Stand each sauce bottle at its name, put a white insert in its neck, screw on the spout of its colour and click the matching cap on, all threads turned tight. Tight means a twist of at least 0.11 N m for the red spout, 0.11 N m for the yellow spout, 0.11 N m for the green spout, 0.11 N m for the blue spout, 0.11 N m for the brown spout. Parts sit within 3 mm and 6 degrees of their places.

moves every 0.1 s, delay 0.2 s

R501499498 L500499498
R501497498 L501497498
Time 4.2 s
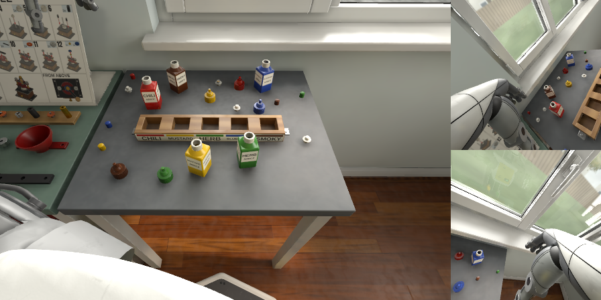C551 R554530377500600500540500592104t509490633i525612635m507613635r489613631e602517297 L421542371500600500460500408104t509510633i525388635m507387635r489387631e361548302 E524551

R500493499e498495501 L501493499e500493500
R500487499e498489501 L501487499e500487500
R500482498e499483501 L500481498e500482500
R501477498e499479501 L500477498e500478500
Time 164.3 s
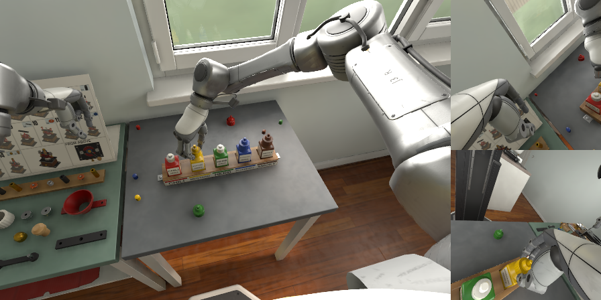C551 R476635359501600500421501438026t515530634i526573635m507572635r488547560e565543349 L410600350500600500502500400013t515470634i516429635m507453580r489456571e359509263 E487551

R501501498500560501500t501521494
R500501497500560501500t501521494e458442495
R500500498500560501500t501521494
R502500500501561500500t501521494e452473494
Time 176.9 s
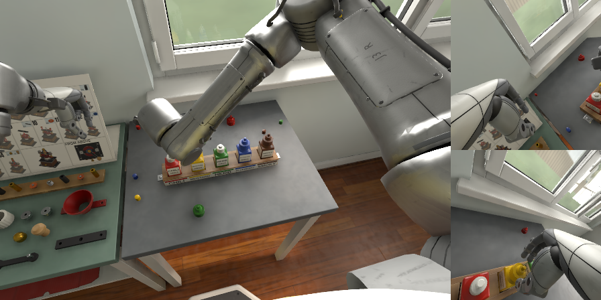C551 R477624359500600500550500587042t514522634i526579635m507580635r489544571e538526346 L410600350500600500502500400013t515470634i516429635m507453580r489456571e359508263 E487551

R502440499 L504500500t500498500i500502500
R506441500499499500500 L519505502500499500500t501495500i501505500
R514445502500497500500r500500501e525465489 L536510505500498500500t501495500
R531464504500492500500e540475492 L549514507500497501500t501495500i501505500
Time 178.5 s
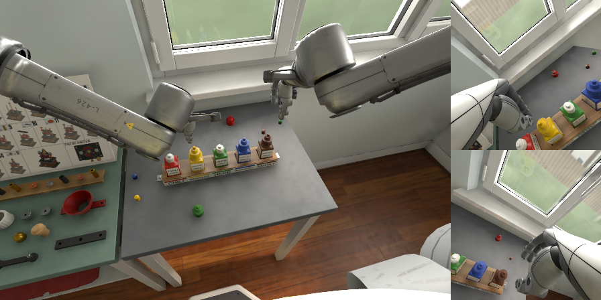C551 R542598367500600500493500600042t514522634i526579635m507580635r489544572e622513312 L478621361499600499518499402000t518456634i520445636m507453578r489456569e408525315 E487551

R542504504501489500500e526507464 L540512505501497499500m500500497r500500497e541516512
R524502502501494500500 L523507502t501497499i501503499m500500497r500500497e523510506
L507502500m500499497r500499498e508505502
R499499499 Lm500499499e500503500
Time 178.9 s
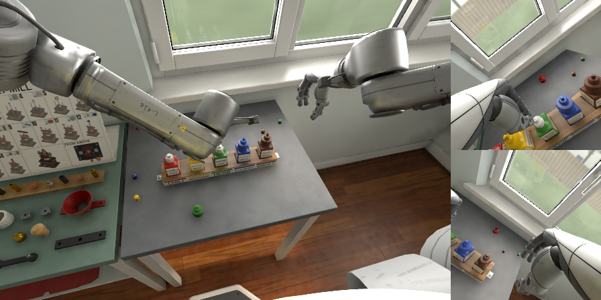C551 R559600369499600500477499597042t514522634i526579635m507580635r489544572e633516297 L495627363500600499523500403000t517457634i518445636m507453574r489456566e424531321 E487551

Lt501497499i500499500m500500501r500499501
R500499499500500500500 L500499499500500500500m500500504r500500503
Lm500500504r500501504
Lm500500504
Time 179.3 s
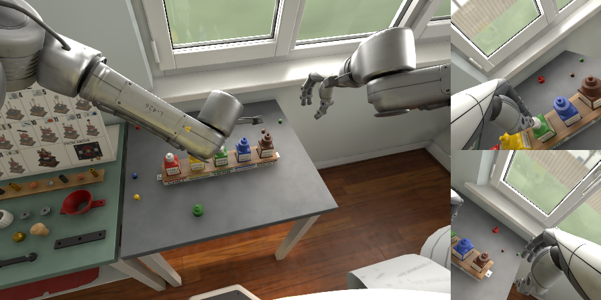C551 R559599369499600500477499597042t514522634i526579635m507580635r489544572e634516296 L495626363500600500523500403000t517459635i519446635m507453574r489455566e425531321 E487551

Li500499500
L498499499
hold
hold
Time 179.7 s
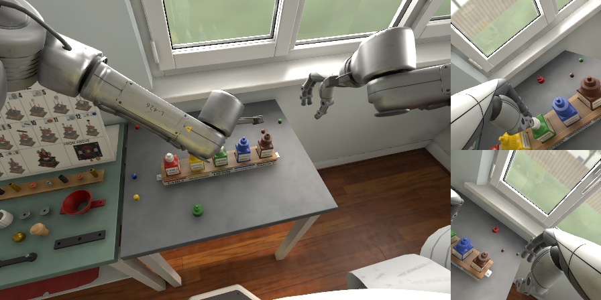C551 R559599369499600500477500597042t514522634i526579635m507580635r489544572e634516296 L495626363500600500523500403000t517459635i519446635m507453578r489456569e424531321 E487551

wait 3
L498503499t501497498
L497506500
L498507500
L499504499t501495499i500500499m500500498r500500499
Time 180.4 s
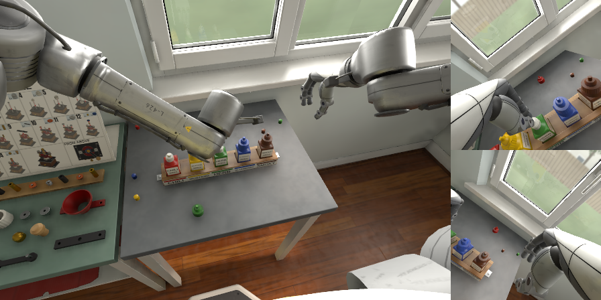C551 R559599369499600500477499597042t514522634i526579635m507580635r489544572e634516296 L495627363500600500523500403000t517459634i519446635m507453578r489456569e424532321 E487551

L500504498m500500497r500499498
R499498498 L499506498
L499508499i501500499m500500498r500499498
L499510499t502491497i501504498r500500499
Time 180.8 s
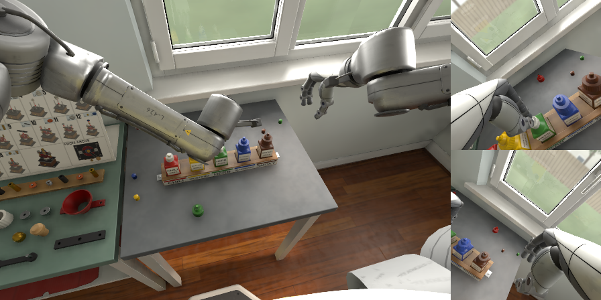C551 R559599369499600500477500597042t514522634i526579635m507580635r489544572e634516296 L495629363500600500523500403000t517459634i519447635m507453576r489456567e424534321 E487551

R499500500 L499513498t502490497m500500501r500501500
L499514498i500504498r500501501
L499515498t502489497
L498516498r500500501
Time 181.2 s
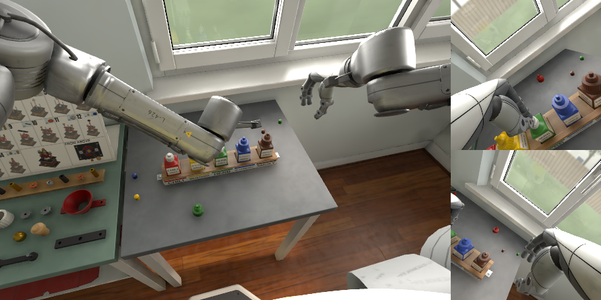C551 R559599369499600501477499597042t514522634i526579635m507580635r489544572e634516297 L495630365500600501523501403000t517460634i519449634m507453575r489456567e424535322 E487551

Lt502488498
Li500504499
hold
Lt502487497i501505498
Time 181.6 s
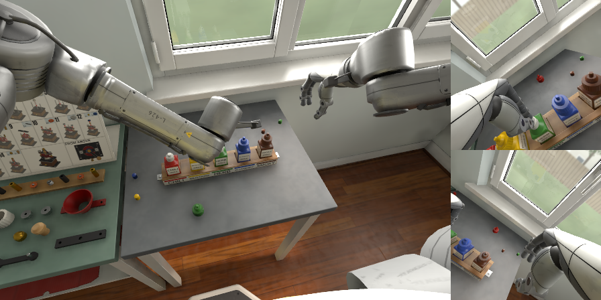C551 R559599370499600501477499597042t514522634i526579635m507580635r489544572e634516298 L495630365501600501522501403000t517461635i519449634m507453576r489456568e424536323 E487551

R497501502t500499500i500501500m500501500 L498515498
R488509510499504500500 L498509498
R477518520499509500500i500501500 L498503498e501497500
R468524528500513499500 L497496499
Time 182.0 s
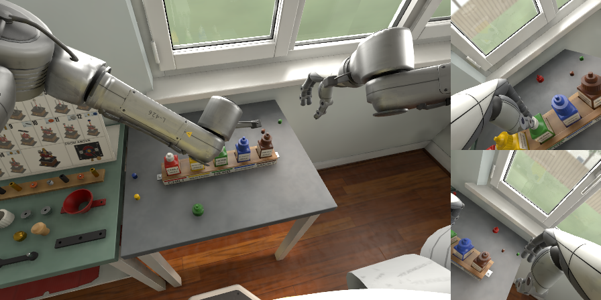C551 R559600370499600500477499597043t514521634i526580635m507580635r489544572e632516301 L495630365500600501522500403000t517460635i519447635m507453576r489456568e424535323 E487551

R465527529501514499500e458510556 L496490498
R463528529501515500500e453513555 L488484495t501489497
R463527528501515500500 L478481490501501500500t501490497i501507498
R463528529501515500500 L462485486500502500500t500495498i500502499m500500501r500500501
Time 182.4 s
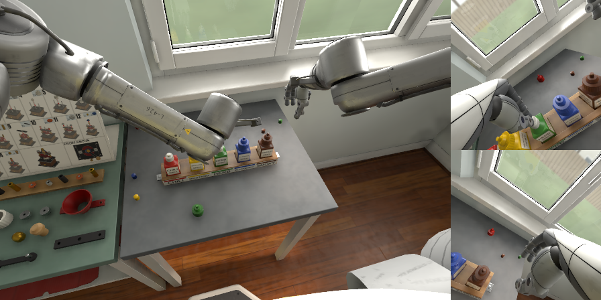C551 R546611380500600499495501600044t514521634i526580635m507581635r489544572e616519320 L494628363500600500523499403000t517457635i518446635m507453576r489456568e423531320 E487551

R462529530501515500500 L451489483500503500500t499506499i499492500m500500503r500500503e454489485
R462530531501515500500 L444493482500503500500t498512499i498485500m499500504r500500503e449489480
R463530531501515500500 L443494482500503500500t498512500i498485500r500500503e448489476
R464530530501515500500 L444494481499503500500i499490500m500500502e448491472
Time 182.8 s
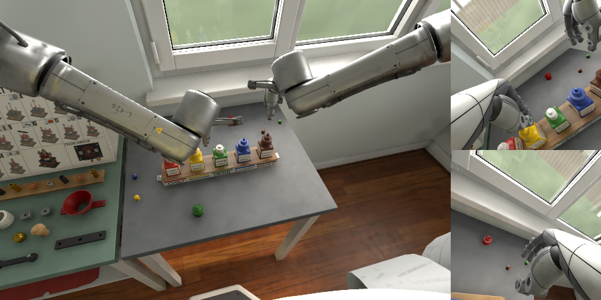C551 R532623393500600499516501599044t514521634i526580635m507581635r489544572e596529337 L478623358500600501520500402000t517459634i518442635m507453578r489456570e405526314 E487551

R464528530501515500500 L445493481499503500500e448492468
R464528530501515500500 L445493481499503500500e449494464
R464528530501515499500 L444493482500503501500t500501500e452494461
R467526527501514500500 L444493482500503501500e455492457
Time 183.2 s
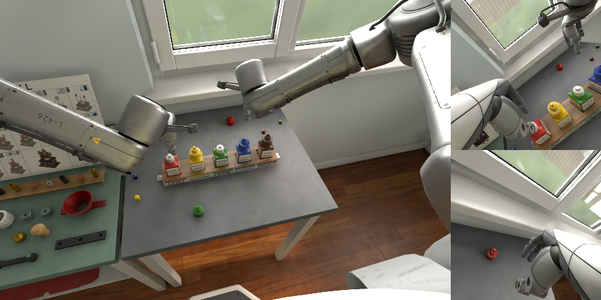C551 R517636406499600499537501593044t514521634i526580635m507581635r489544572e574540346 L456620351501600500515500401012t515469634i517429635m507453581r489456572e384523301 E487551

R473522523501511500500 L445494481499503500500e457492453
R486512514502507500500 L446493481499503500500e461493450
R496503505 L446493482500503500500e465493448
L446493481500503500500
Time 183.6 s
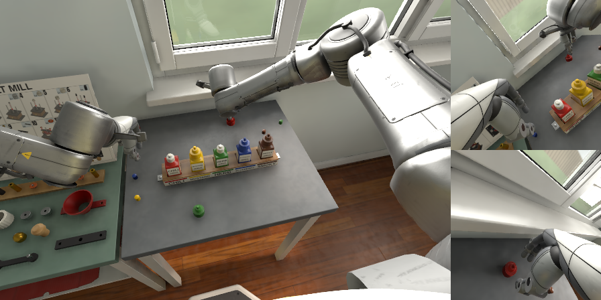C551 R505646416500600499552501585044t514521634i526580635m507581635r489544572e556551348 L434617344500600500511500401013t515470634i517429635m507453581r489456572e366519282 E487551

L447493482500503500500
L446493482500503500500e475503442
L445493483500503500500e480503443
L446493482500503500500e485503445
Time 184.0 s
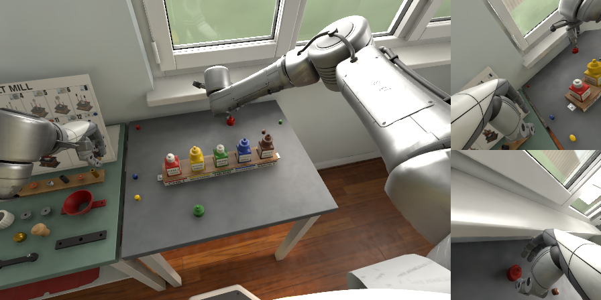C551 R505646417500600500553500585044t514521634i526580635m507581635r489544572e555552349 L411615337500600500506500400013t515470634i517429635m507453581r489456572e353518258 E487551

R501499499 L449494483e489502450
L459500486500502501500e494505466
L472506491e496507481
L487506495e498506494
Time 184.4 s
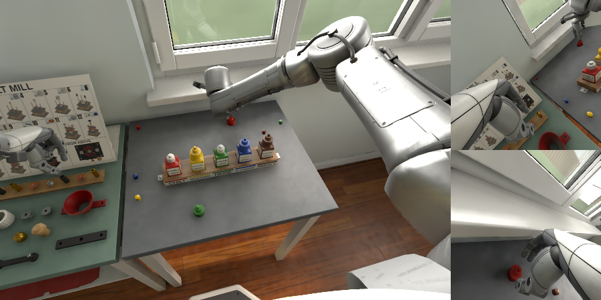C551 R505646418500600500553500585044t514521634i526580635m507581635r489544572e556552349 L389613330501600500503500400013t515470634i517429635m507453581r489456572e349520236 E487551

Le499503500
hold
hold
hold
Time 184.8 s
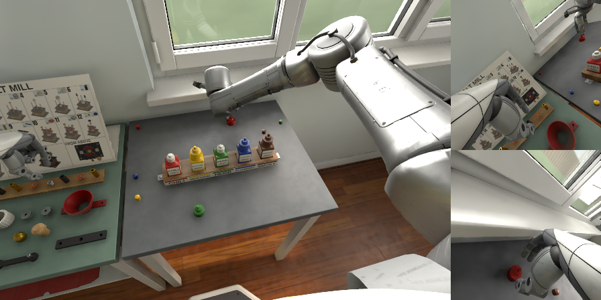C551 R505646418500600500553500585044t514521634i526580635m507581635r489544572e556552349 L384615329500600500501500400013t515470634i517429635m507453581r489456572e348521234 E487551

hold
hold
L502499499
hold
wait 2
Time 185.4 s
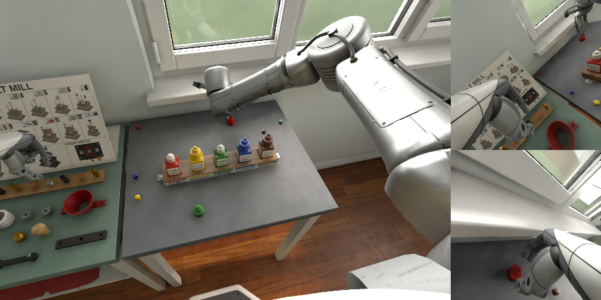C551 R505646418500600500553500585044t514521634i526580635m507581635r489544572e556552349 L384615328500600500501500400013t515470634i517429635m507453581r489456572e348521234 E487551

R502507501
R503515503
R503520503
R502520501
R501517499500500500500
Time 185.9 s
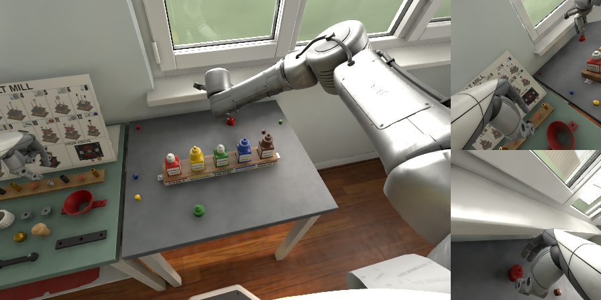C551 R505650419500600500553500585044t514521634i526580635m507581635r489544572e554556349 L384615328500600500502500400013t515470634i517429635m507453581r489456572e348521234 E487551

R501514498t500501500i500499500m500499500e491511498
R501508499t500502500
R501505499t501509499i499496499m500496499r500500498
Rt500502500i500498500m500498500r500499500
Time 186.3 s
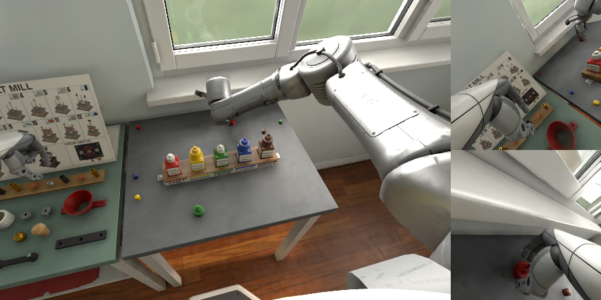C551 R505657419500600500553500585043t514521634i526580635m507580635r489544572e552560348 L384615328500600500501500400013t515470634i517429635m507453581r489456572e348521234 E487551

Rt500505500i500497500m500497500r500500499
Rt500498501i500501501m500500501r500500501
Rt500502500i500498500m500497500
Rt500503500i500496500m500496500
Rt501504500i500495500m500495500
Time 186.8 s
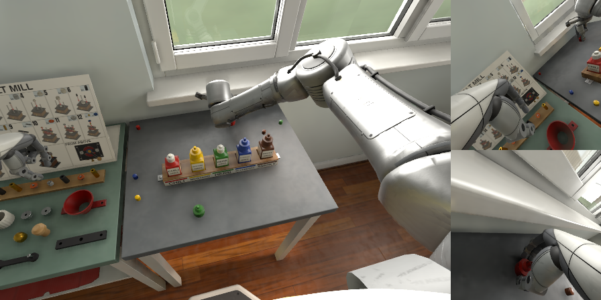C551 R505658419500600500553500585035t515526634i525577635m506577635r489544571e552561348 L384615328500600500501500400013t515470634i517429635m507453581r489456572e348521234 E487551

Rt501504500i500496500m500496500
Rt500499500i500495500m500501500
Rt500504499i500498499m500498499
Rt501513497i499495499m500494498r500500497
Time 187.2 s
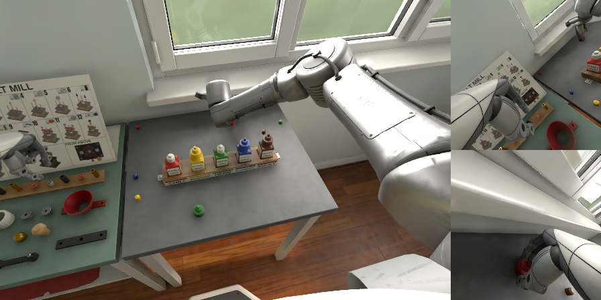C551 R505658419500600500553500585030t515527634i526573636m506574636r489544572e552561348 L384615328500600500501500400013t515470634i517429635m507453581r489456572e348521234 E487551

Rt502517496i499495499m500492498
Rt501515496i499494498m500493498r500500497
Rt501515497i499492498m500492498r500500497
Rt501514497r500500497
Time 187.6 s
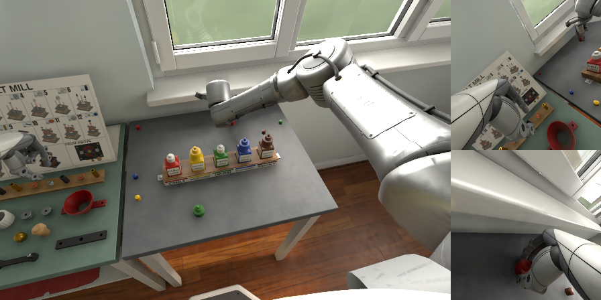C551 R505658419500600500553500585027t515530634i526573636m507573635r489544569e552561348 L384615328500600500501500400013t515470634i517429635m507453581r489456572e348521234 E487551

Rt501514496r500500497
Rt501515496i499493498r500501497
Rt501515496r500501497
R501498499500498500500t501515496r500501497
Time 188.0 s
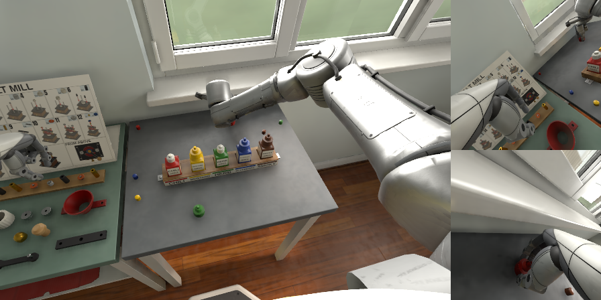C551 R505658419500600500553500585027t515529634i526572635m507573635r489544565e552561348 L384615328500600500501500400013t515470634i517429635m507453581r489456572e348521234 E487551

R499487496500490500500t501515496r500501497
R496476492500479500500t501515496
R493474488500464500500t501516496m500492497r500501498e532473502
R490481483500453501500t501518495i499491498m500491497r500501499e535476500
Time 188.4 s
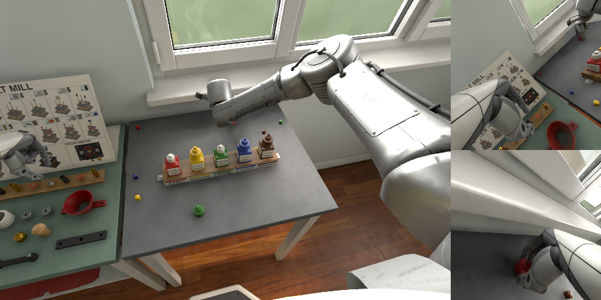C551 R505654417500600500541500591027t515529634i526572635m507573635r489545561e557556348 L384615328500600500501500400013t515470634i517429635m507453581r489456572e348521234 E487551

R489487481499447501500t502520494m500490496e534482498
R488489481499445501500t502521494i498490498e527485498
R488490481500445501500t502521494i498490497e519484497
R487489481500445501500t502521494
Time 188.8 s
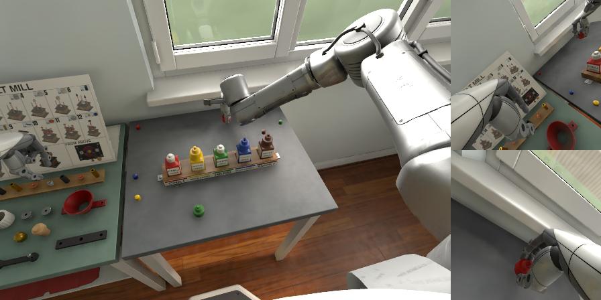C551 R499648411501600500473500596027t515530634i526572635m507573635r489546560e570547348 L384615329500600500501500400013t515470634i517429635m507453581r489456572e348521234 E487551

R488490480499446501500t502521494
R487488482499445501500t502521494
R487488482500445501500t502521493e461482504
R486487482500445501500t502521493e467500503
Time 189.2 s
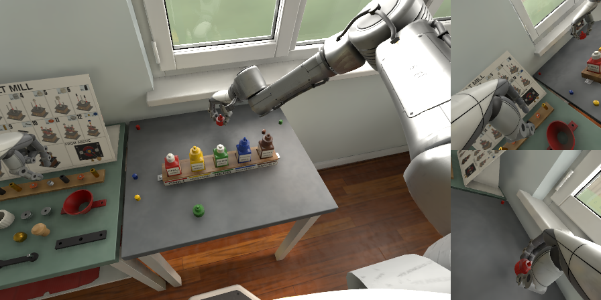C551 R494644403501600500414500550027t515530634i526572635m507573635r489546560e567537348 L384615329500600500501500400013t515470634i517429635m507453581r489456572e348521234 E487551

R488489480499445500500t502521494e475521503
R489490480498444500500t502520494m499489496e475536503 Le500499503
R490491480498445499500t502520494e469546501
R489490481499446499500t502520494e460548498
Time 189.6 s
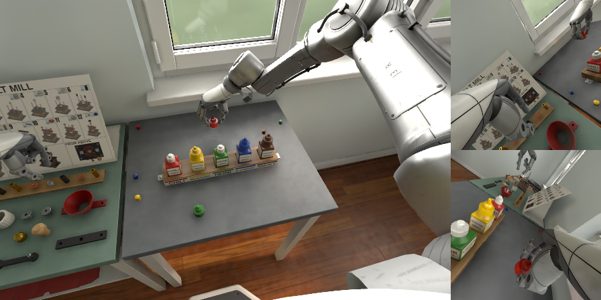C551 R488639396499600501403500475027t515530634i526572635m507573635r489546560e557541349 L384615328500600500502500400013t515470634i517429635m507453581r489456572e348521234 E487551

R489490480499446499500t502520494e447545494
R489490480499446499500t501520494e436539488
R488490480499445499500t501520494e427538480
R488490479500446499500t501520494e428545473
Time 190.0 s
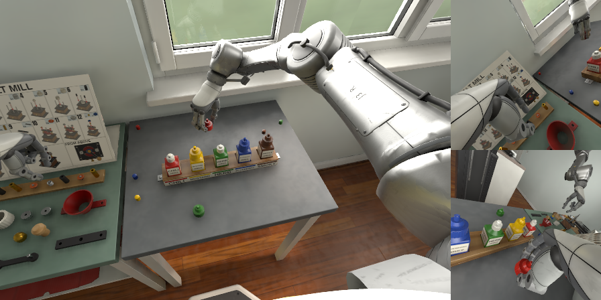C551 R483636389499600501447500415026t515530634i526572635m506573635r489546560e540556347 L384615328500600500502500400013t515470634i517429635m507453581r489456572e348521234 E487551

R487488478500450500500t501520494e444524479
R491490479500456499500t501520494e461506484
R492489481500457499500t501520494
R492491479500453499500t501520494e475475494
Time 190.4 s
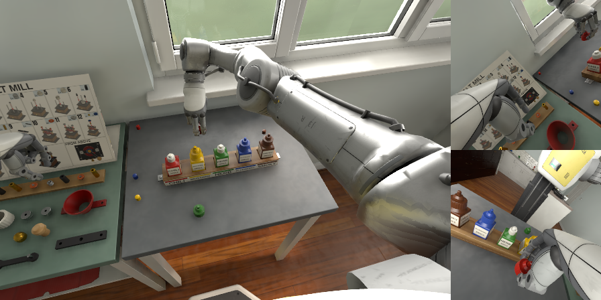C551 R478632383499600500514501401026t515530634i526572635m506573635r489546560e519563340 L384615328500600500502500400013t515470634i517429635m507453581r489456572e348521234 E487551

R491489478500448499500t501520494e481460497
R489487478500446500500t501520494e486457497
R488488479500445500500t501520494e487460495
R487488480500446500500t501520494e488460493
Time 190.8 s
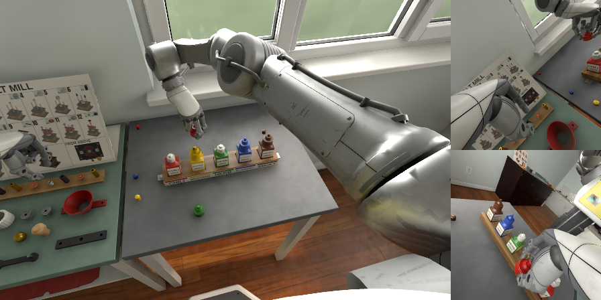C551 R474629375499600500574500433026t515530634i526572635m506573635r489546560e512548339 L384615328500600500501500400013t515470634i517429635m507453581r489456572e348521234 E487551

R487488480500446500500t501520494e492461493
R488488480501446500500t501520494e494461493
R488489481501446500500t501520494e497464493
R488489481500447500500t501520494e500466493
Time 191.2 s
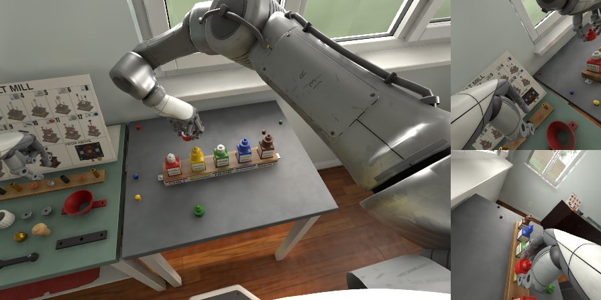C551 R468625368499600500600501505026t515530634i526572635m506573635r489546560e509530337 L384615329500600500501500400013t515470634i517429635m507453581r489456572e348521234 E487551

R488489481500447500500t501520494e504468494
R488490481500447500500t501520494e508471496
R488492481500447500500t501520494
R488497481500447500500t500520494
